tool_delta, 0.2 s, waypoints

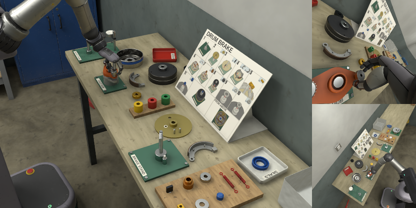R -185 803 1353, 1 100 0, 90 0 -45, 35, tips 13 15 105, 20 63 106, 5 63 105, -8 34 55. Base. Camera 898, 0 59 81, 100 0 0

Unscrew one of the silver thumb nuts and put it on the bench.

R499498501500499574499t500500500i500499500m500500500r500500500 B500500500
